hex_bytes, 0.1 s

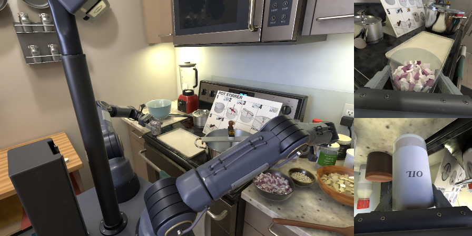R 511 456 792, 2 56 83, -100 0 2, 70. L -159 525 1179, 86 38 -33, -36 0 -93, 96. Base. Camera 585, -2 37 93, 100 5 0

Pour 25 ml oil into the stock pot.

85F7FC84280080080073780080080080080080020B800800800
